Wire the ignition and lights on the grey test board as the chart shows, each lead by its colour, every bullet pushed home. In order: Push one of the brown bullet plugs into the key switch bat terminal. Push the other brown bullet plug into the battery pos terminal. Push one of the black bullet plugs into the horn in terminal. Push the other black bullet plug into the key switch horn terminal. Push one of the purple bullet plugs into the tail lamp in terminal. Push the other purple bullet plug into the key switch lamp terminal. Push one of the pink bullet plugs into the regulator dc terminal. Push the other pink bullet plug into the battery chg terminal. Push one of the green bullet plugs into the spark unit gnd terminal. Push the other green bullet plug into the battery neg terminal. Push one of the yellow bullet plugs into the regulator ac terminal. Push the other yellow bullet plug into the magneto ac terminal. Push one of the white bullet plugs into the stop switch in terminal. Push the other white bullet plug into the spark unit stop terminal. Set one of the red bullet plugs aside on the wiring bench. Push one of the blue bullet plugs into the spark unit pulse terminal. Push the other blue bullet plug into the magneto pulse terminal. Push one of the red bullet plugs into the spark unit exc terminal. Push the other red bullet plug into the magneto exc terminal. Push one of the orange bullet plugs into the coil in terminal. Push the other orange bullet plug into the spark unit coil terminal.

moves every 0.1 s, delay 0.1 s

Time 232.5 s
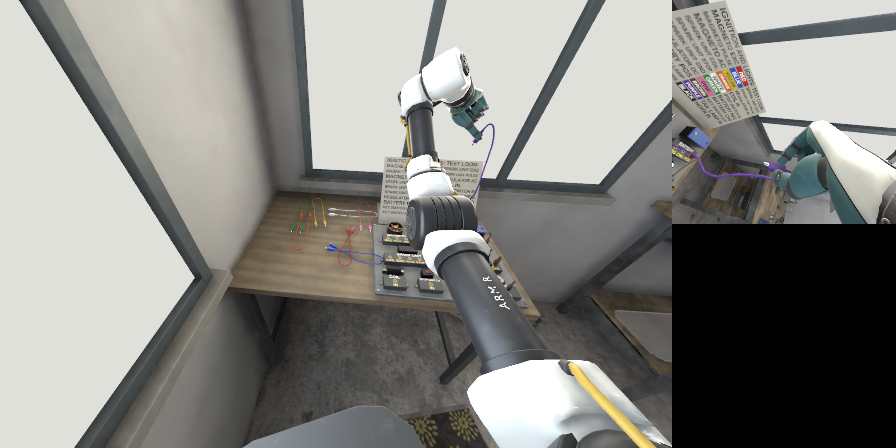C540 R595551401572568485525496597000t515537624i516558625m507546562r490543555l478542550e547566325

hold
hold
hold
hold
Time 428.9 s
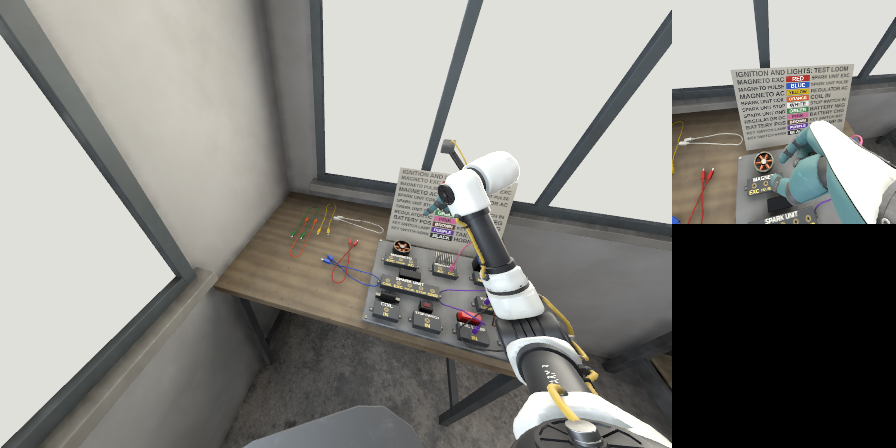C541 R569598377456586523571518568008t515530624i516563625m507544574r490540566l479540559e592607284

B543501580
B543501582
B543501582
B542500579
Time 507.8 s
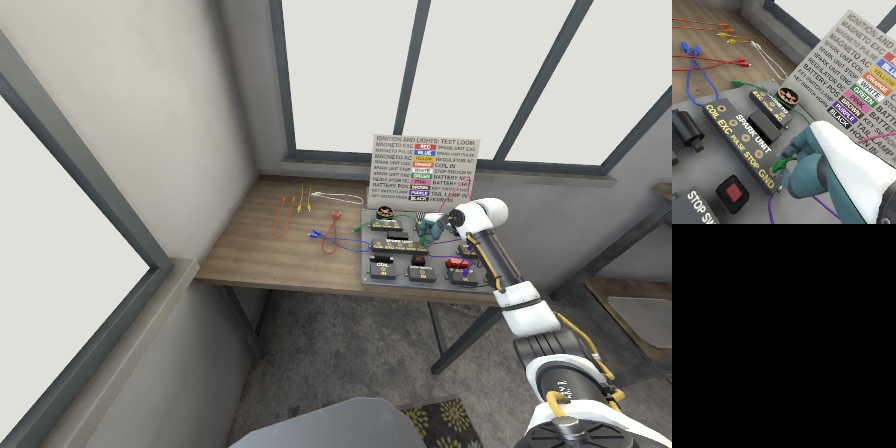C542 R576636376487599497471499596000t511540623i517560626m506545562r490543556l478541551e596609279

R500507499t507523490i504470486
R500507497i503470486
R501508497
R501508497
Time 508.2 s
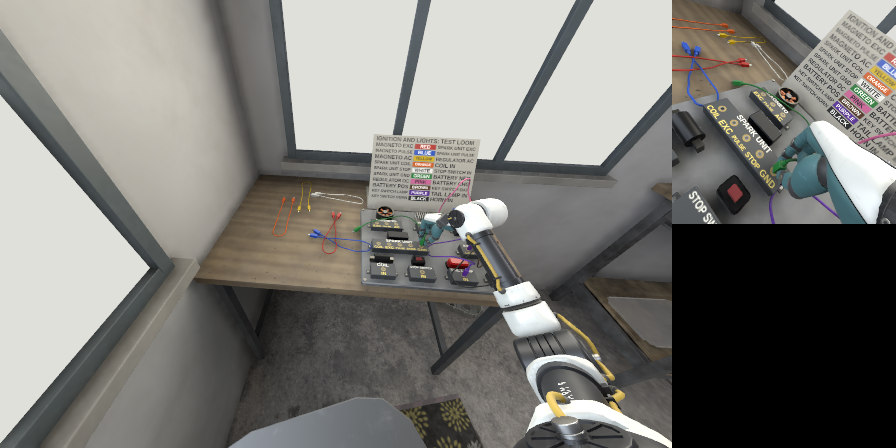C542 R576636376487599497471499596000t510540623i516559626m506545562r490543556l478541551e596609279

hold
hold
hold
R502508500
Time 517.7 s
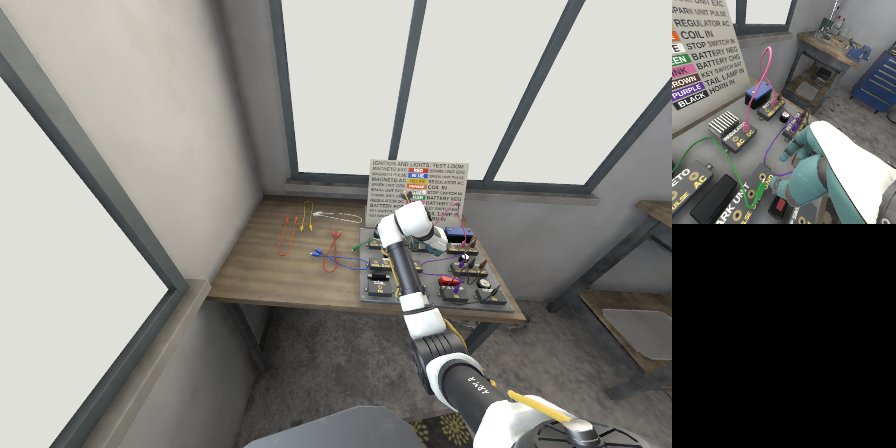C540 R572633378494597524599502516013t515527624i515566625m506543575r491540566l479539559e553626291

R495495510479468492500
R494495510481468490500
R493496508482467488500
R492498507483467486500
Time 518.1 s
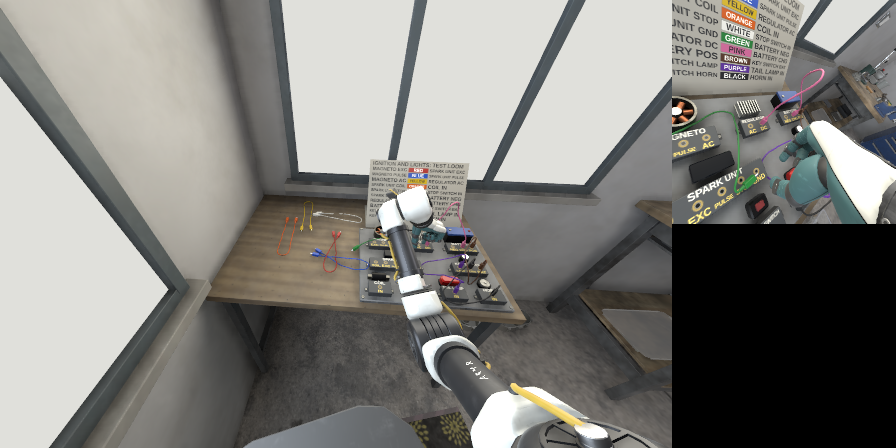C540 R570631380501600495583502555013t515527624i515566625m506543575r491540566l479539559e552620298

R491500505485467485500
R490500504488467484500
R490502502490467483500
R489503500492467482500
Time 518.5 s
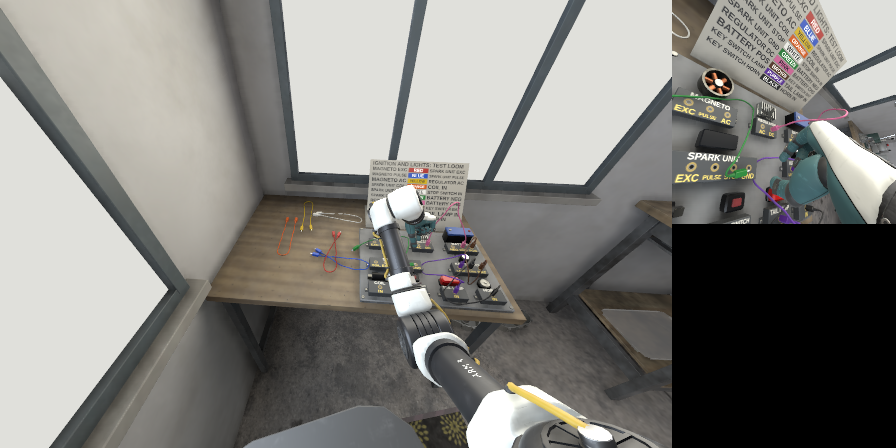C540 R568630381528594482551502586013t515527624i515566625m506543575r491540566l479539559e547619300

R489504498494468483500
R489505497496469483500
R491506496499473486500
R493506496500479489500
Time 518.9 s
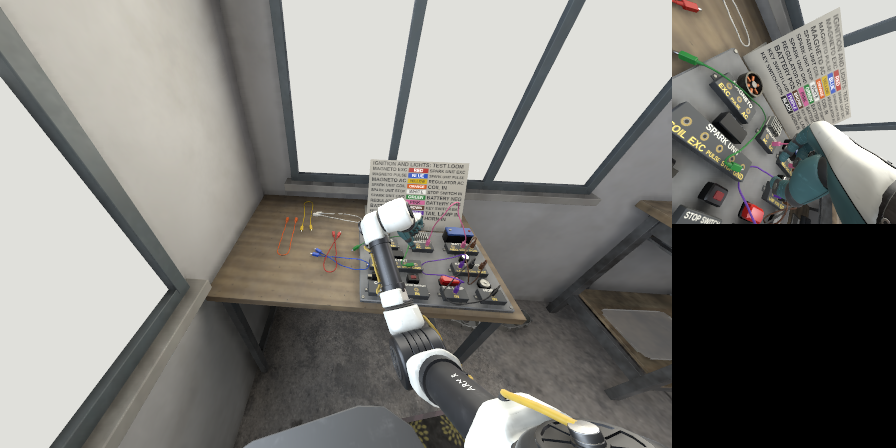C540 R564631380555583493511501599013t515527624i515566625m506543575r491540566l479539559e543625293

R495505497500485493500
R496504499500490495500
hold
R500502501500498499500
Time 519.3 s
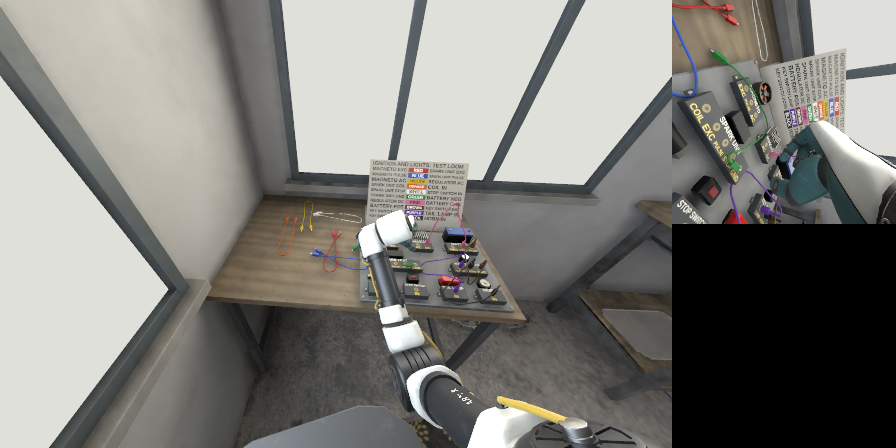C540 R562632379563578505492501600013t515527624i515566625m506543575r491540566l479539559e542629286

R501501502
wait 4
R500501501
hold
hold
hold
R502507502t500504499i500498499m500500499
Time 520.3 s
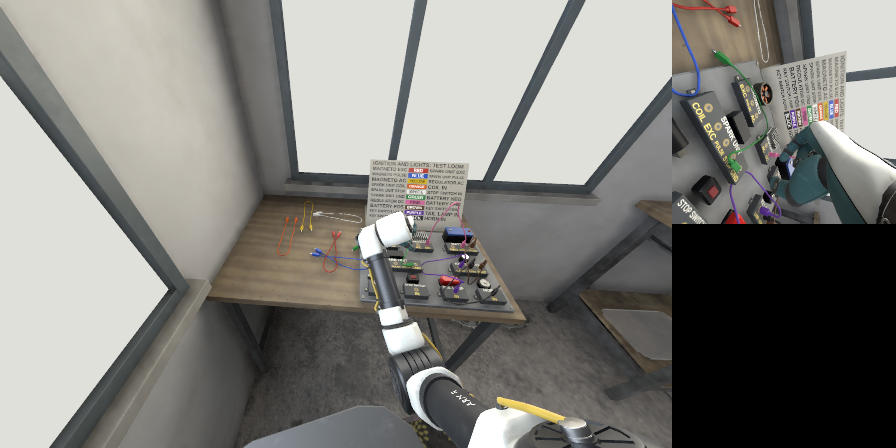C540 R562632379563577505491501600013t515527624i515566625m506543575r491540566l479539559e542630286

R503514502t501508498i501493498m500500498r500500499l500500499
R506525501500499501500t500503500i500498500m500500499r499500500l501500500
R508534501500498501500t500507499i500494499m500500498r500500499l500500499
R509539502500498501500t501512496i502488496m500500497r500500497l500500497
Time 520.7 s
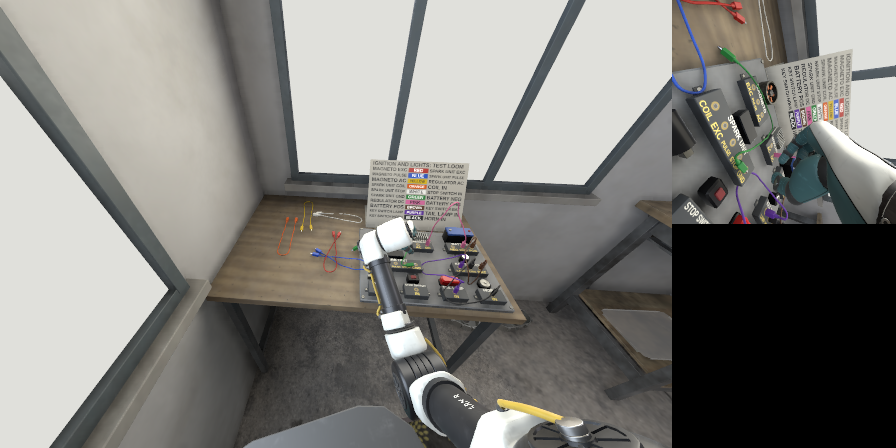C540 R563638379563578506490501600006t516532623i516562624m506543573r490540565l479539559e543631284

R508540502500498501500t499495501i499504501m500500501r500500501l500500501
R507535502500498501500
R506528502t499490503l500500502
R504520502m500500501
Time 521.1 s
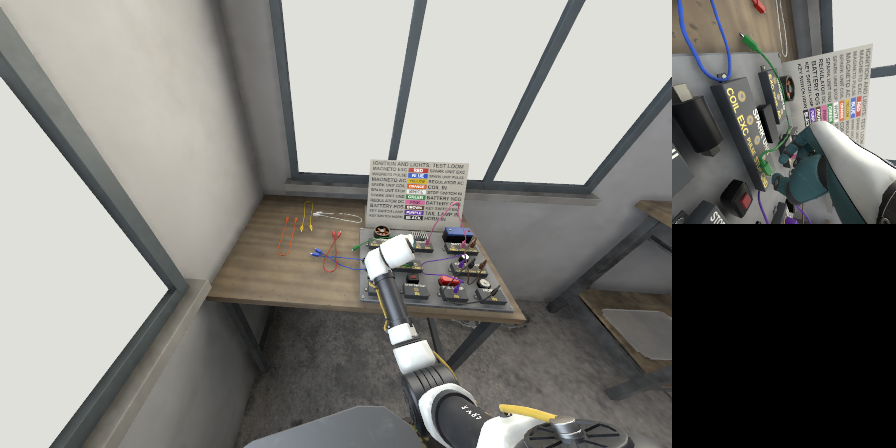C540 R566652379562578507488500599008t515530624i515564625m506543574r490540566l479539559e547633279

R502513502
R501508502
R501506502
hold
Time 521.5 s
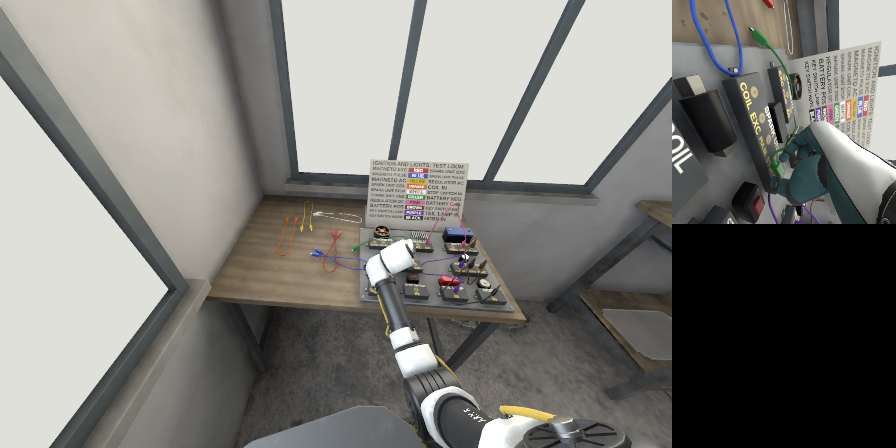C540 R567656380562578507488500599011t515528625i515565625m506543574r490540566l478539559e548634277

hold
hold
Rt500507500i500495500
hold
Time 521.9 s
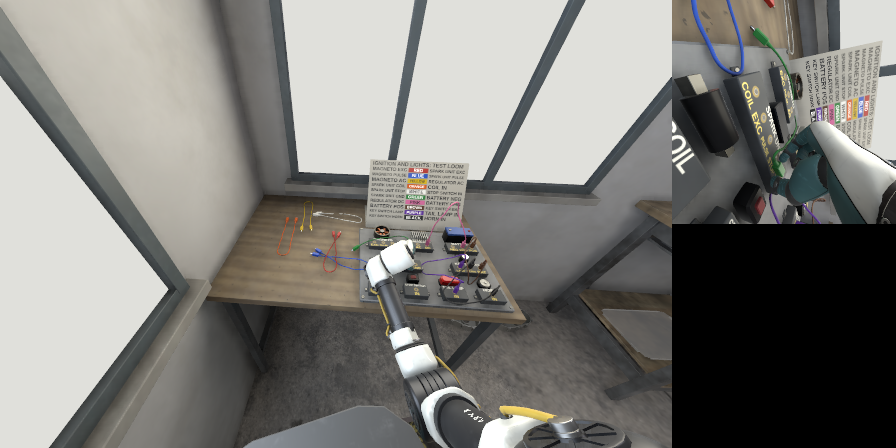C540 R567657379562578507488500599010t515529625i515565625m506543574r490540566l478539559e548634277

Rt500507500i500495500
Rt500506500i500495500
Rt500502500i501494500
Rt501505498i501495498
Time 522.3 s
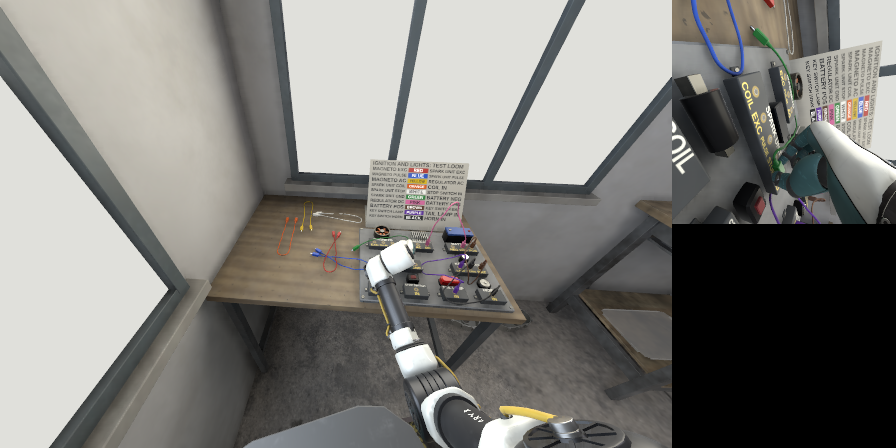C540 R567657380562578507488500599001t515536625i515560626m506543574r490540566l478539559e548634277

R501502501t501511496i502490496m500500497r500500497l501501498
Rt502516494i502487494
Rm500500497r500500497l501500497
Rt501509497i501491497m500500497r500500497l500500498
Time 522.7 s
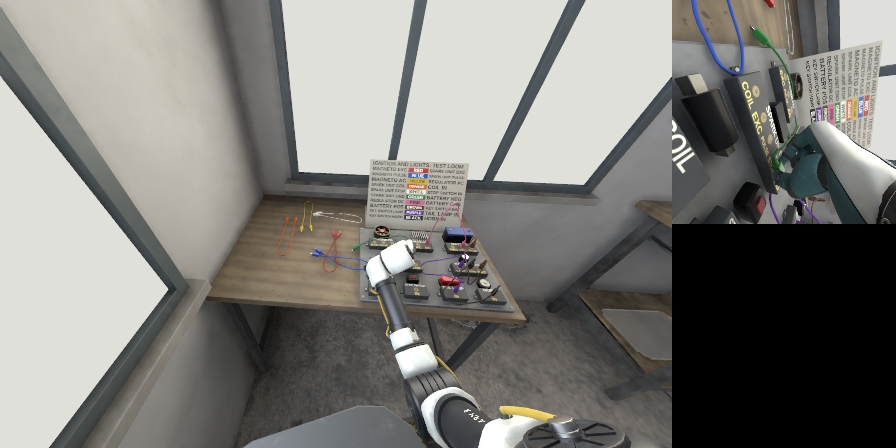C540 R567657379562578507488500599000t515537624i516559625m506544572r490540564l479540557e548634277

Rt501505498i501494498m500500497r500500497l500500498
Rm500500497r500500497l500500498
Rm500500497r500501497l500501498
Rm500500497l500501498
R501500502t501510497i502491497m500500497l500501498
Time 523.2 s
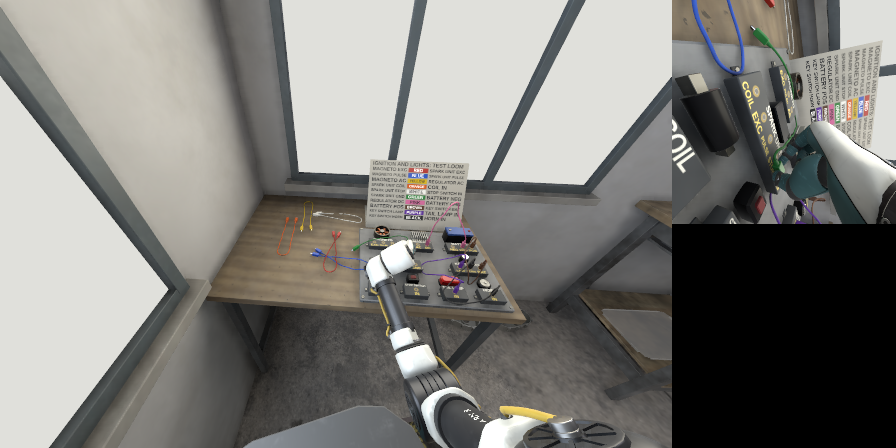C540 R567657379562578507488500599000t515536624i516559625m506544568r490540560l479540554e548634277

R501499502t501512496i502489496r500501498l500501498
R501495502499502502500m500501498
R501492502499505504500t501512496m500501498
R503486503500511508500r499501499l500500499
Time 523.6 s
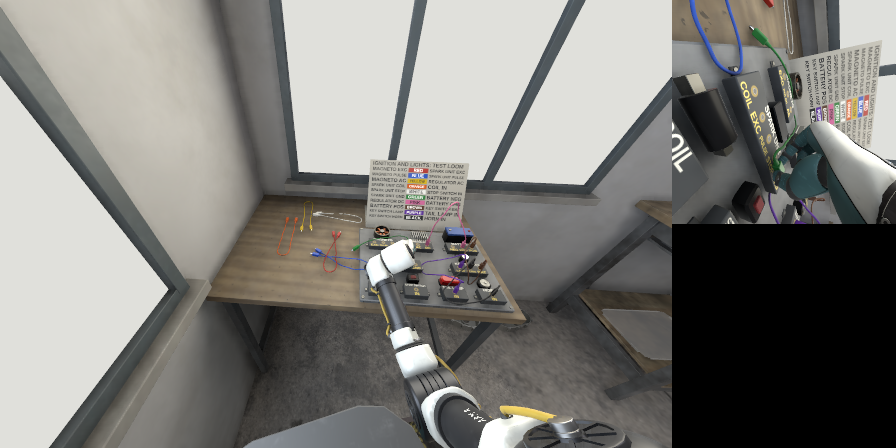C540 R567656379561579507488501599000t515537624i516559625m506544565r490542557l478542552e548634277

R504483504500517513500
R506479505501524518500
R508478505503530522500
R509478504506535525500
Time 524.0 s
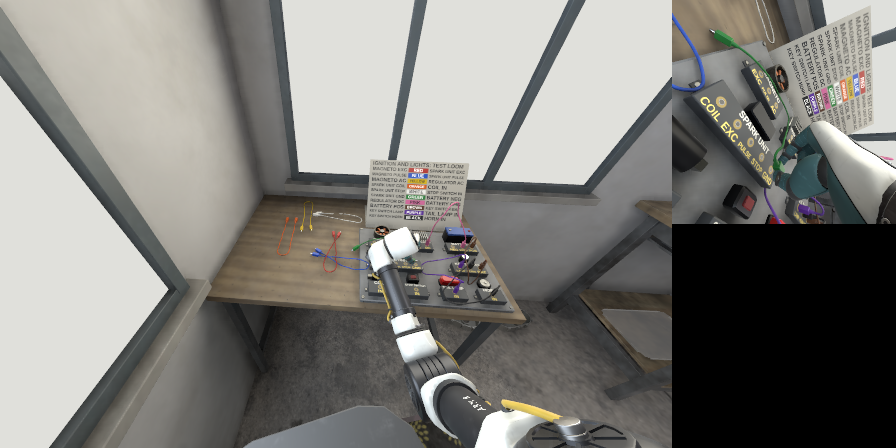C540 R568650380548588496509500600000t515537624i516559625m506545563r490542556l478542551e549630284

R510479502509537526500r500501499
R509481501513538525500
R509483500516538523500t502512497
R508487500518537520500
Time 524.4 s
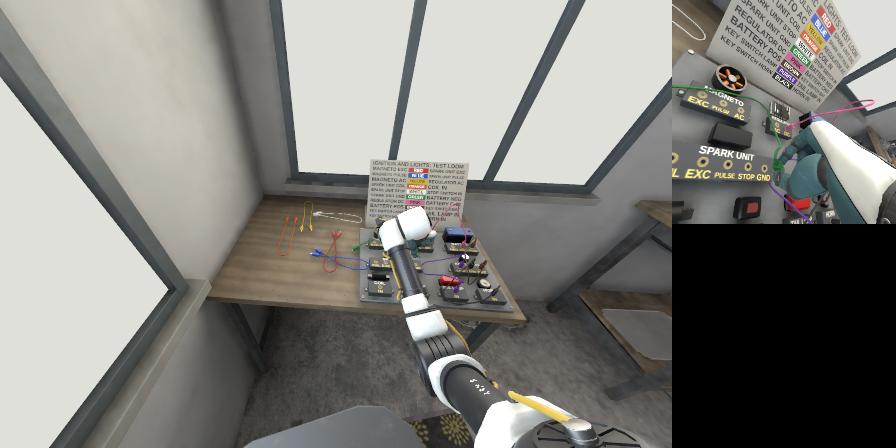C540 R570641380511599493555500583000t515537624i516559625m506545563r490543556l478542551e555626291

R508490500521537518500
R507494499523537515500
R506498498525538513500
R504502498526537509500t503513495i502488496
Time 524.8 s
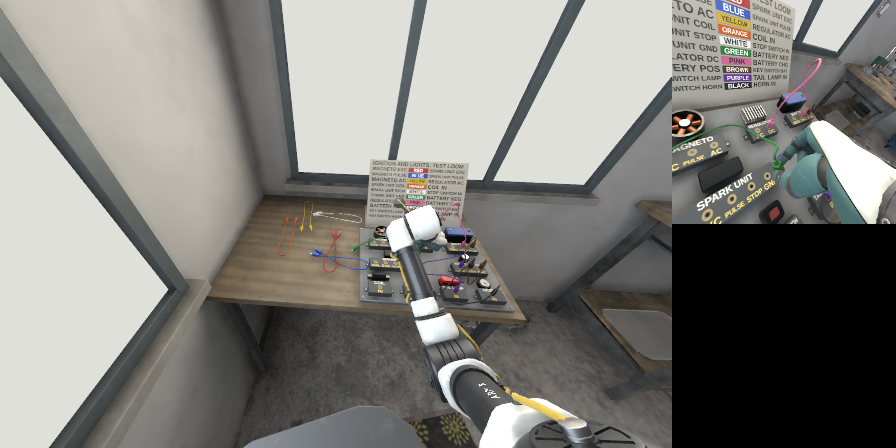C540 R572637380490597521589499546000t515537624i516559625m506545563r490543556l478542551e559627288

R503506499526536505500t502512496i501489497
R502510499524533502500t502513495i501488496
R501514500521527500500t502512496i502487496
R501519501516520499500t502510497i502488496
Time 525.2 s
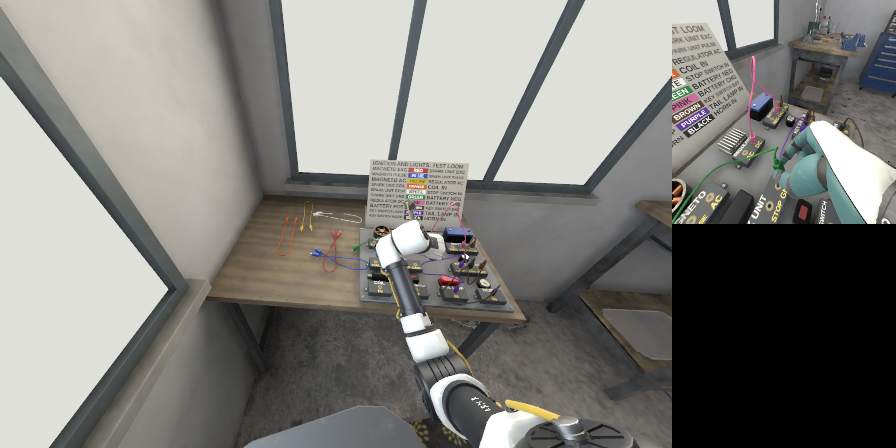C540 R573637380502583556600499498000t515538624i516560625m506545563r490543556l478542551e553631282

R501523501510514499500
R501525501506508499500
R501523501
R501518501
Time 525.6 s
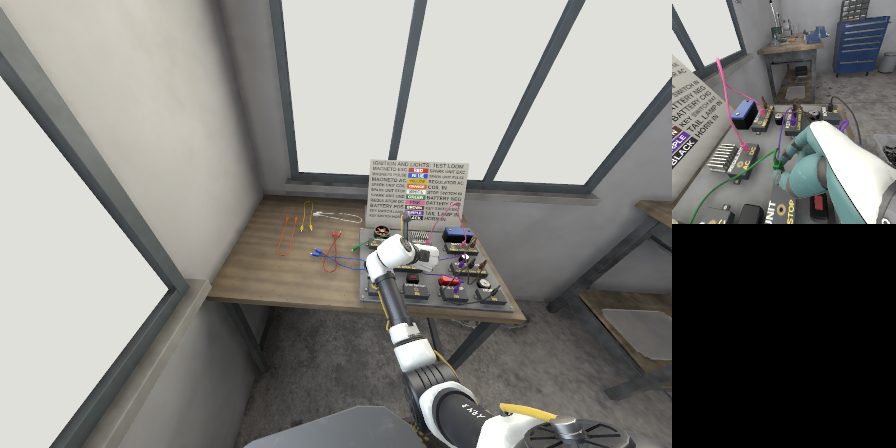C540 R574645380516572567597500477000t515537624i516559625m506545563r490543556l478542551e548633279

R501512502
R500508502
R500505502
hold
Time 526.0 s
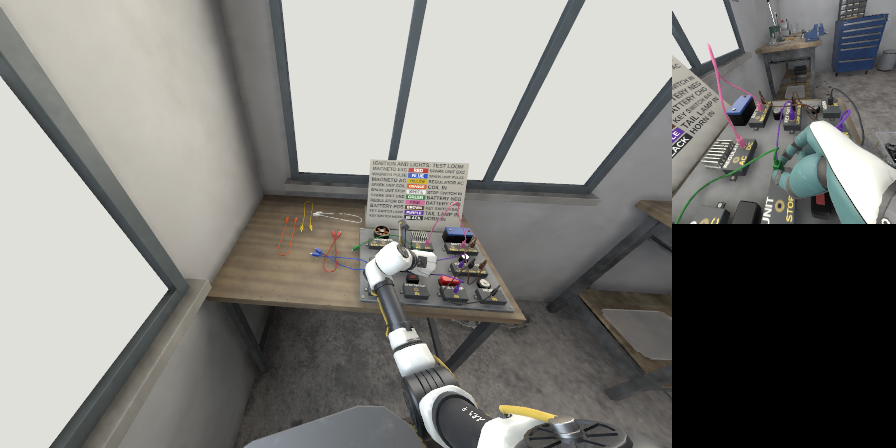C540 R574650380517572568597500476000t515537624i516559625m506545563r490543556l478542551e547634278

hold
R501503501i502489496
R501506501t501509497i501490497
R501508501t501508497i501492497
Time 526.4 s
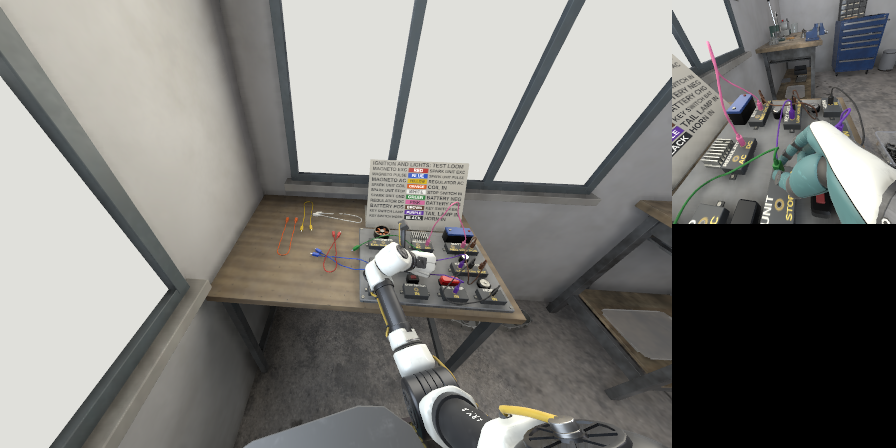C540 R574650380517572568597500477000t515537624i516559625m506545563r490543556l478542551e547634278

R500508502t501507498
R500507502i501493498
R500506501r500500501
Rt502507498i501494498l501500501
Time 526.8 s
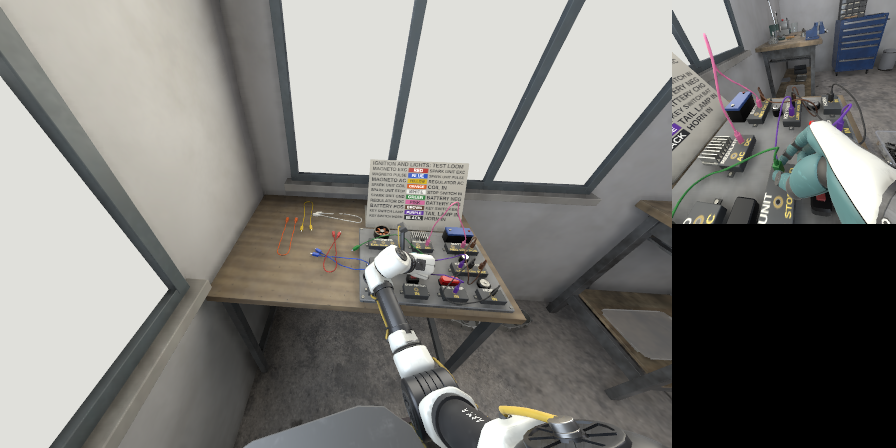C540 R574653380517572568597500477000t515537624i516559625m506545563r490543556l478542551e547634277

Rm500500501
Rt501506498
Rr500499501
Rm500500501
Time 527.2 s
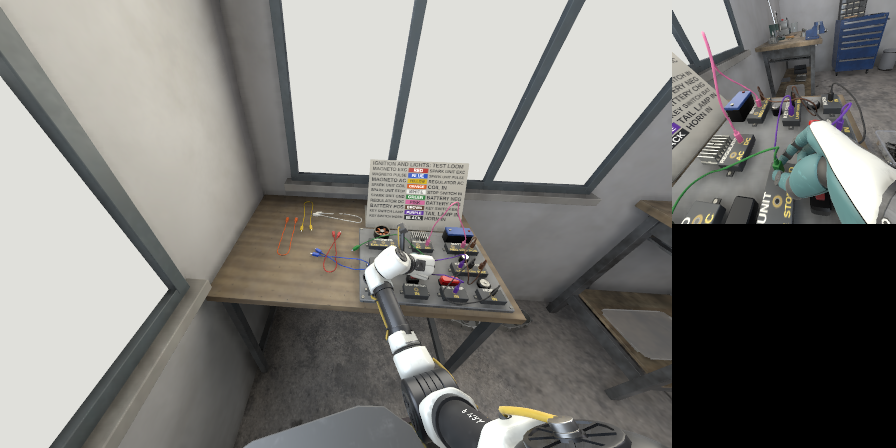C540 R574653380517572568597500477001t515537624i516559625m507545564r490543557l478542552e547634277

R501502502t501508498i501491498
R500503501t501509497m500500499r500501499
R500504501i501491497
R499505500l500500499
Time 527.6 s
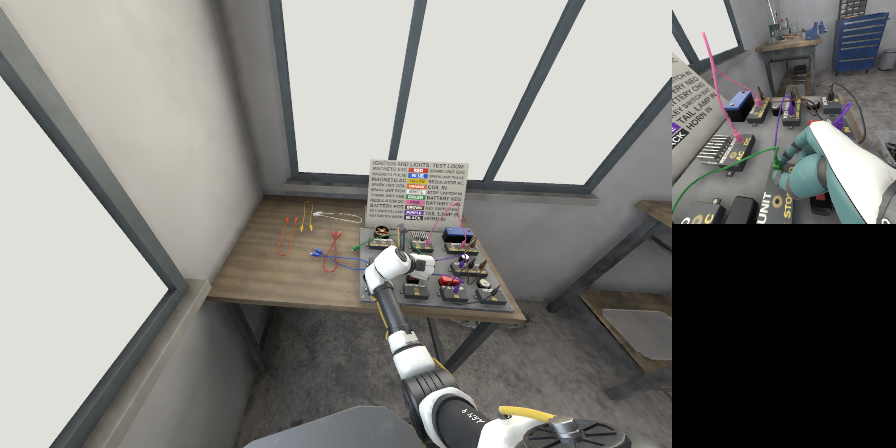C540 R574653380517572568597500477000t515537624i516559626m507545564r490543557l478541552e547634277

R500505500
Rt502511496i502489496r500500499
Rt501513496i502487496
Rt502515495i503485495
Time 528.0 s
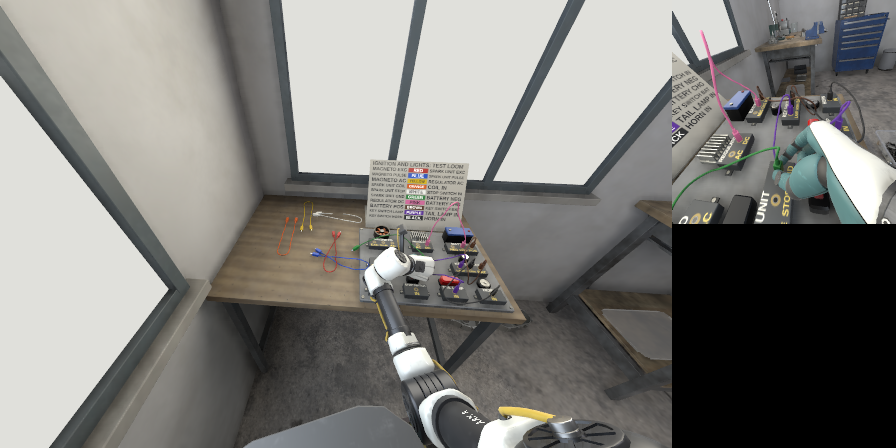C540 R574654380517571568597500477000t516537624i516559625m507545563r490543556l478541551e547634276

Rt502517494i503483494
R500504502t502522491i504478490
R499505502t503527488i504473487
R497508502t503528487i505472486
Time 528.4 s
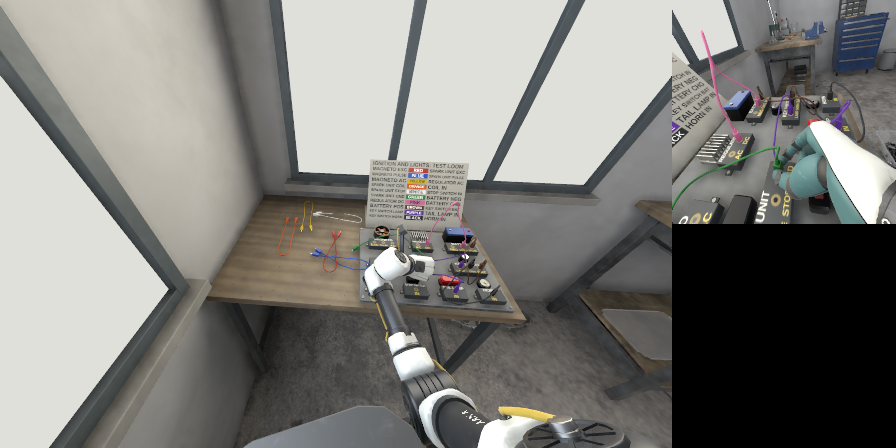C540 R574654380517571568597499477000t515538624i516558625m507545563r490543556l478541551e547634276

R497510501
R498510501499500501500i505472486
R499510501
hold
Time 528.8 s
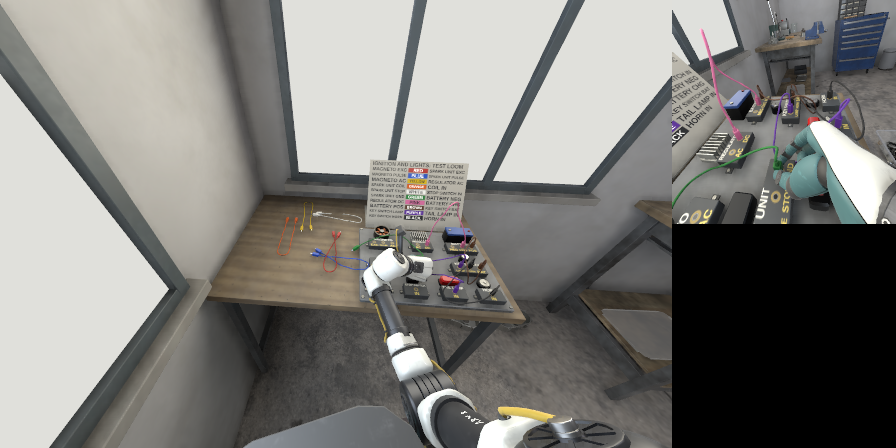C540 R573655380517571568597499477000t514538624i517558625m507545563r490543556l478541551e546635277

hold
hold
R500510501
R501510501
hold
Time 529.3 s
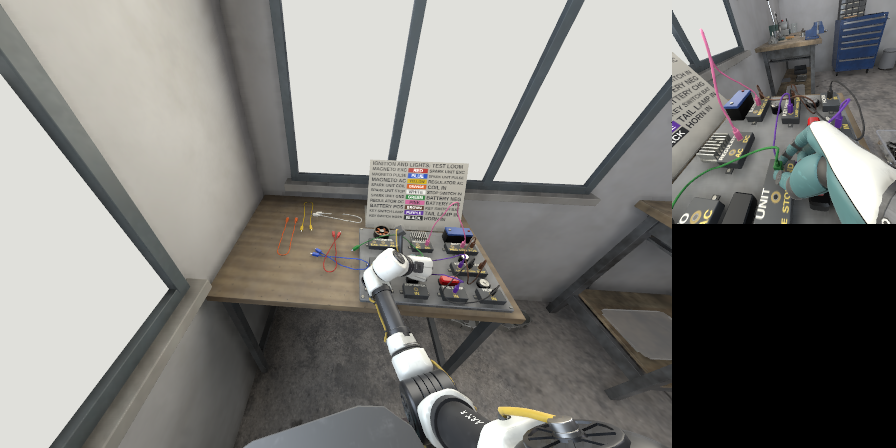C540 R573655380517571568597499477000t514538624i516558625m507545563r490543556l478541551e546635277

Rt505528487i505473487
hold
hold
R501508502t505525489i504475489
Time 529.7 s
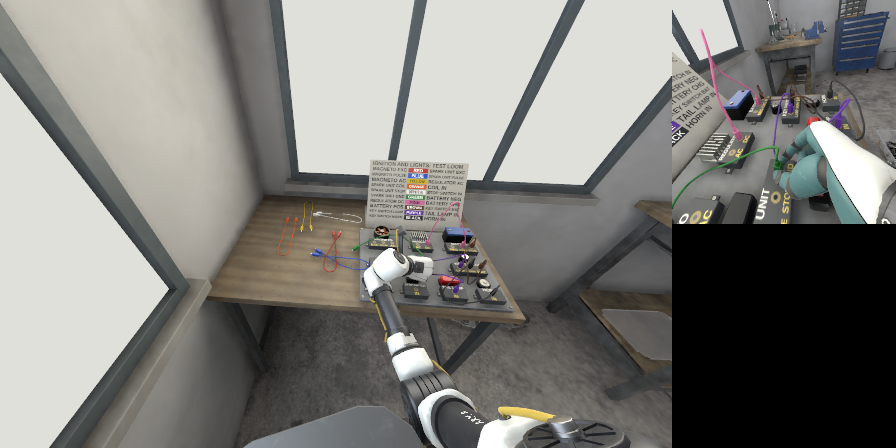C540 R573655380517571568597500477000t515538624i516558625m507545563r490543556l478541551e546635277

R502507502t505523490i504477490
R503505503t504522491i503479491
R503504502t503521491
R502503502t503520492i504480492
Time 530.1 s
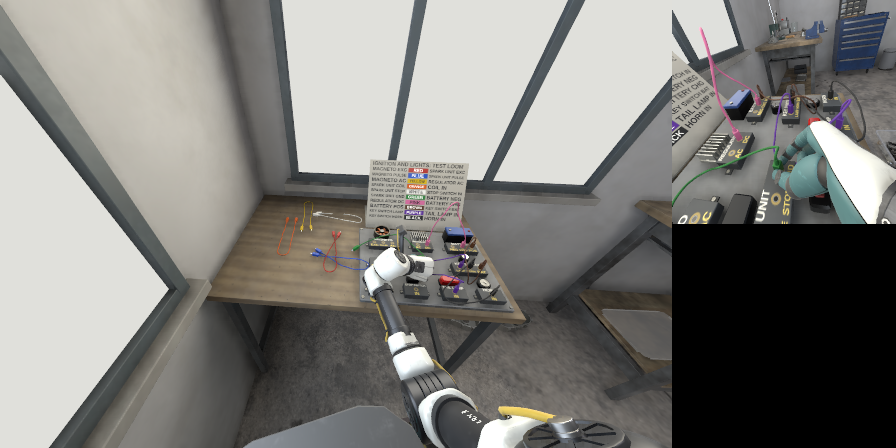C540 R574655380517572568597500477000t516537624i517558625m507545563r490543556l478541551e547634277

Rt502520492
R501503502
Rt501519493
hold
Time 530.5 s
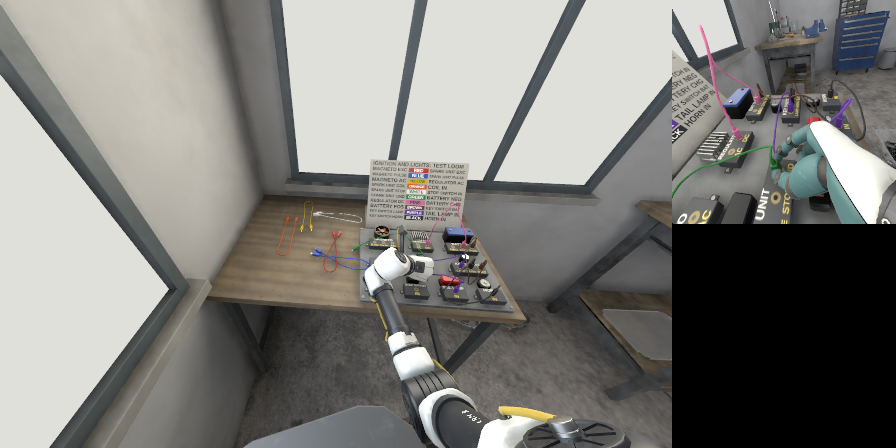C540 R574655380516572567597500477000t517538624i526557625m507545563r490543556l478541551e547634277

R501501501t503519493i494480491
hold
hold
Rt504520492
